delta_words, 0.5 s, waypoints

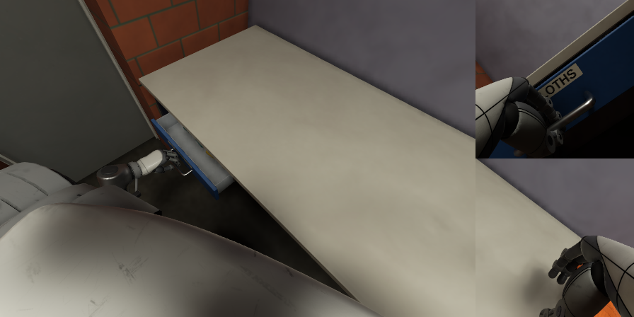R 671 428 -26, 0 100 -1, 76 0 65, 46, tips 14 20 134, 25 82 135, 6 82 135, -11 82 131. L -257 712 414, 40 85 35, -63 53 -56, 0, tips 18 -47 132, 25 -57 134, 6 -55 133, -11 -56 131. Base. Head 25 58. Camera 1431, 0 85 53, 100 0 0

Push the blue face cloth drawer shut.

R right 0 tipaway 0 close 1t500501500i500500500m500500500r500500500 L right 24 up 1 away 21 tipaway 0t501486494i498507497m500501499r500501500 B500500500 E500500
